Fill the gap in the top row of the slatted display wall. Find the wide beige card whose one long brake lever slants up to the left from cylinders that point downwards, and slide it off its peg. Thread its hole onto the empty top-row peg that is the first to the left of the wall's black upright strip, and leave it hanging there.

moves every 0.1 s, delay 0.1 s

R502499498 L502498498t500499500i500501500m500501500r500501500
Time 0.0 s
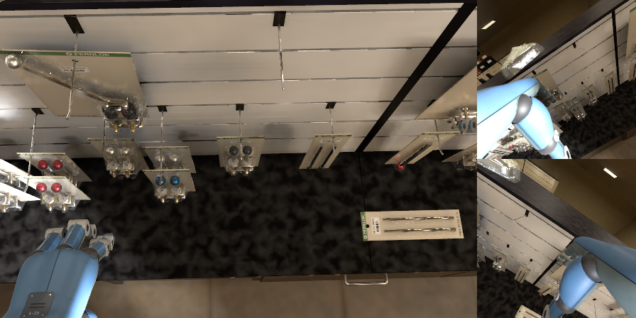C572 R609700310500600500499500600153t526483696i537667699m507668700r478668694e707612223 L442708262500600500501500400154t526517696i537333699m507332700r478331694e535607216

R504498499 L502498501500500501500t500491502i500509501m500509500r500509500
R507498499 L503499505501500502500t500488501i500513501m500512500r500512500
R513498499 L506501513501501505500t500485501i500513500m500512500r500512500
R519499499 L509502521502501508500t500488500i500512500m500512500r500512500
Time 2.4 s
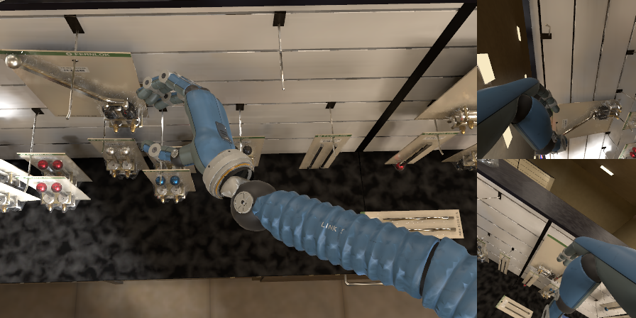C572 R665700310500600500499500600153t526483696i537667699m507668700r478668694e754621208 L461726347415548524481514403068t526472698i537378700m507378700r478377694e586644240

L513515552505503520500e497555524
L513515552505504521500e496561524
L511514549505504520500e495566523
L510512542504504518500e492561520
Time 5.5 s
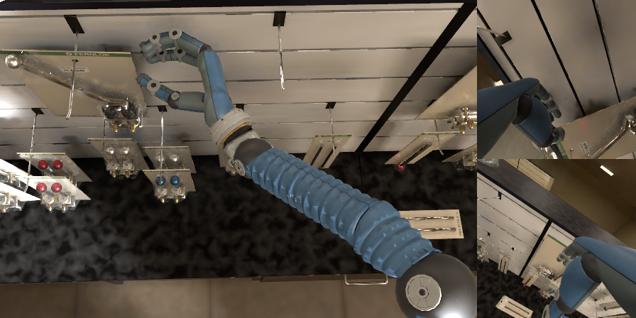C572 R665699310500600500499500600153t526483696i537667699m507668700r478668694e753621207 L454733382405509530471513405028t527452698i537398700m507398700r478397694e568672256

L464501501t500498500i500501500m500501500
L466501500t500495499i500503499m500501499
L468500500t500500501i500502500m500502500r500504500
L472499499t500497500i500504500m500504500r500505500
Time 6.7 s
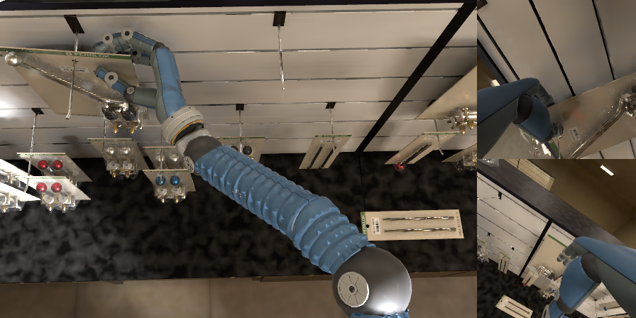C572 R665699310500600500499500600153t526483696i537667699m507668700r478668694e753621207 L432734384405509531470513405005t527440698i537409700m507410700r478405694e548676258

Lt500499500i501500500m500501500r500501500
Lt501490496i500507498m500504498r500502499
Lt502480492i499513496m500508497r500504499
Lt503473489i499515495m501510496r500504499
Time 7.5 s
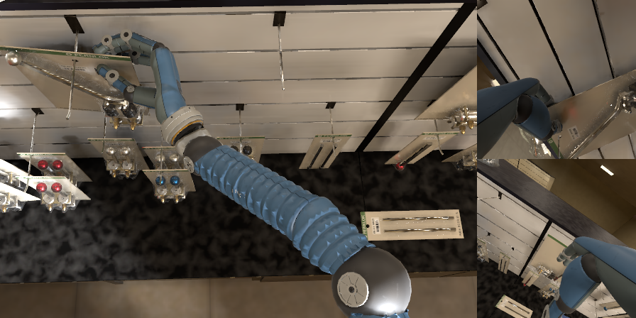C572 R665699310500600500499500600153t526483696i537667699m507668700r478668694e753621207 L431734384405509531470513405000t527435697i537411699m507412699r478409693e548676258

Li499513495
hold
hold
L503496498
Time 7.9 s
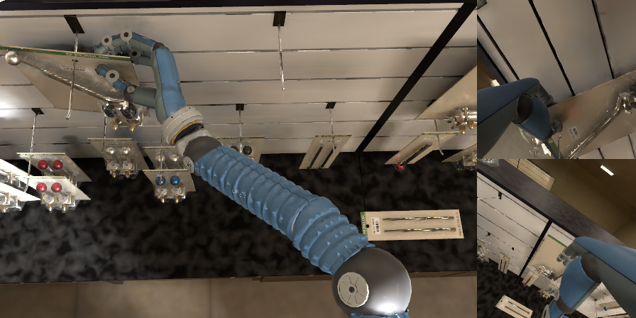C572 R665699310500600500499500600153t526483696i537667699m507668700r478668694e753621207 L432734384405509531470513405000t527435697i537412699m507412699r478410692e548676258

L503494497
L503491495
L503488493
L503486488
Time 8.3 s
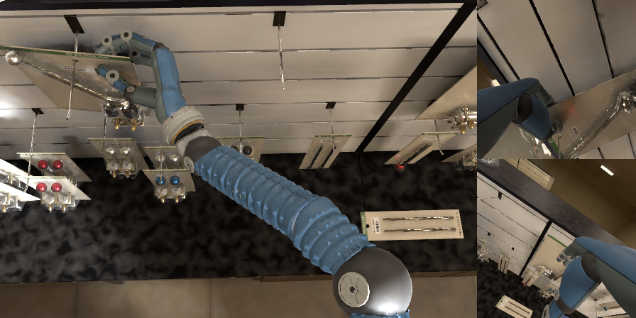C572 R665699310500600500499500600153t526483696i537667699m507668700r478668694e753621207 L432734383405509531470513405000t527435697i537412699m507412699r478410692e549675258

L502486481
L502487472
L501489464
L500490459
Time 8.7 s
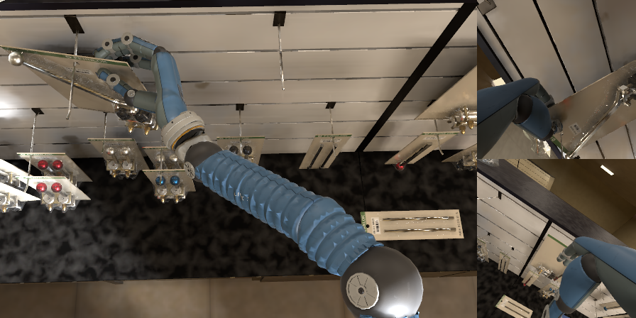C572 R665699310500600500499500600153t526483696i537667699m507668700r478668694e754621207 L433732379406510532469513406000t528434697i537412699m507412700r478410692e551669257

L501492457
L500492458t500475491m500510495
L500492459
L500491462
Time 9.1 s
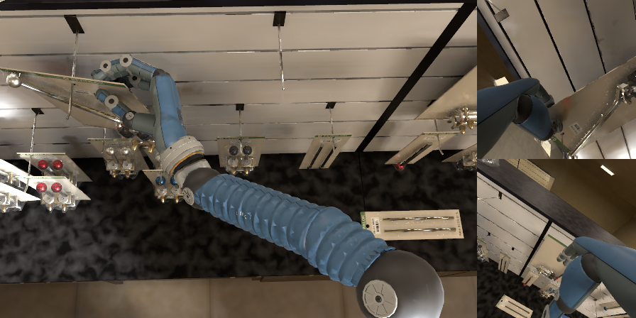C572 R665699310500600500499500600153t526483696i537667699m507668700r478668694e753620207 L433731365406510533468513406000t528434697i537412699m507412700r478410692e554661254

L500489465
L500486469
L500484472
L500482473
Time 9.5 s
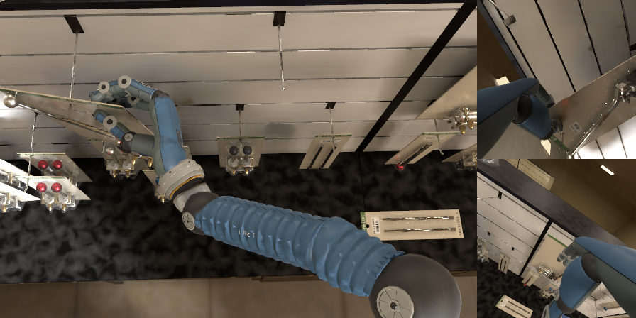C572 R665699310500600500499500600153t526483696i537667699m507668700r478668694e753621207 L433731354406510533469513406000t528434697i537411699m507412700r478410692e557656253

L501481473
L506476472t499476490m501511494
L514472473
L526468476e525482488
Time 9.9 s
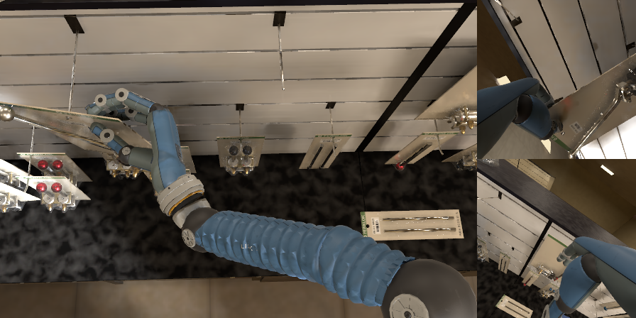C572 R665699310500600499499501600153t526483696i537667699m507668700r478668694e753621207 L433727345406511532469513406000t528434697i537411699m507412700r478410692e559650250

L537465479e522469481
L547465484e515458474
L553466487e507451469
L560471492e502453468
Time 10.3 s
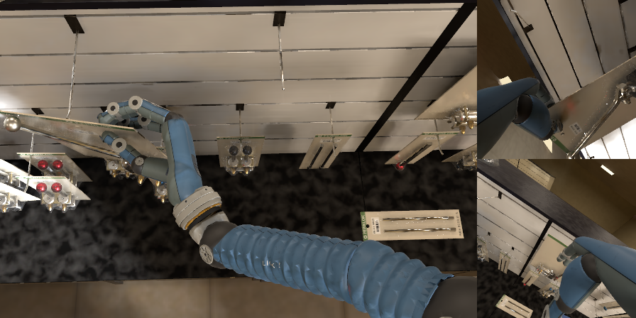C572 R665699310500600499499501600153t526483696i537667699m507668700r478668694e753621207 L443718337406510532469513406000t528434697i537411699m507412700r478410692e566639243

L564476496e500459469
L567481500t498477491e496465472
L568483504e495473477
L568486511e495482485
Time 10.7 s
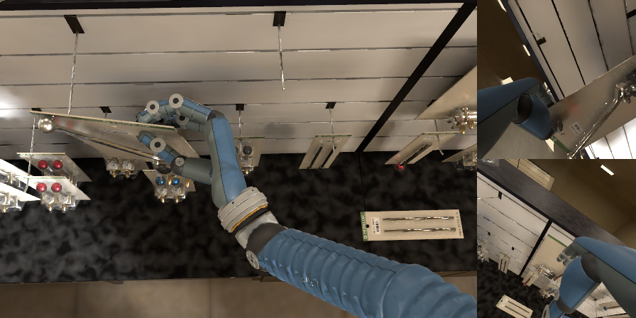C572 R665699310500600499499501600153t526483696i537667699m507668700r478668694e753621208 L464712335405509531470513405000t528434697i537411699m507412700r478410692e567622231

L567489516e499491492
L566492521e497499499
L566494523e495504504
L564494524e495507508
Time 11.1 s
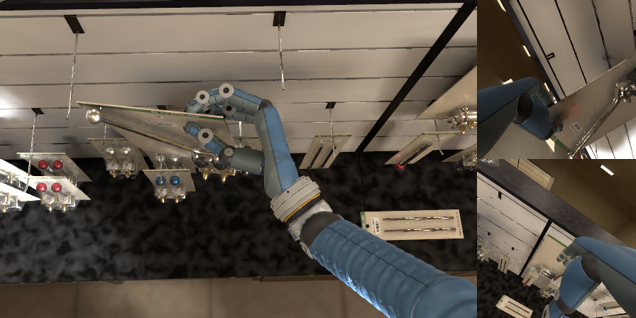C572 R665699310500600500499500600153t526483696i537667699m507668700r478668694e753621208 L486709339405510530471512405000t528434697i537411699m507412700r478410692e567616225

L559495522e503511510
L547495517t497477491e500511511
L533495511e493510511
L518495505e488508510
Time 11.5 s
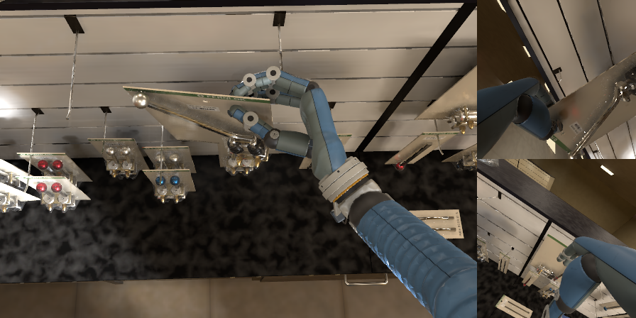C572 R665699310500600500499500600153t526483696i537667699m507668700r478668694e753621207 L506709347405510530472512405000t528434697i537411699m507412700r478411692e567617226

hold
hold
hold
R499498498
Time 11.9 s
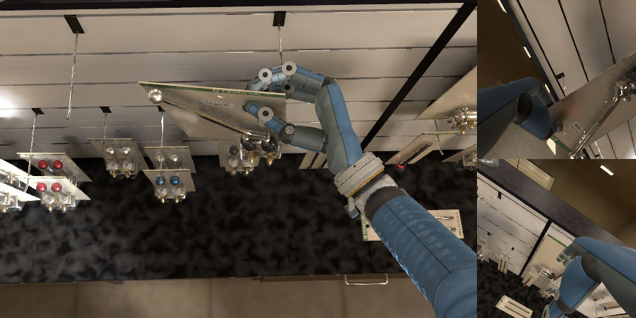C572 R665699310500600500499500600153t526483696i537667699m507668700r478668694e753621207 L511709349405510530471513405000t528434697i537411699m507412700r478411692e565617226

Lt496477491
hold
L500496498501500501500
L499496498
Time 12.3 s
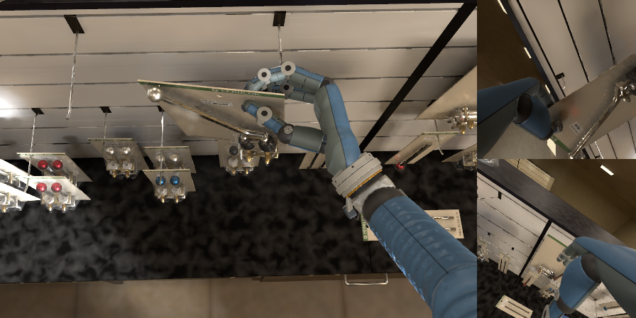C572 R665699310500600500499500600153t526483696i537667699m507668700r478668694e753621207 L511709349405510531470513405000t528434697i537411699m507412700r478411692e564617226

hold
L498496499501500501500
L499497499
hold
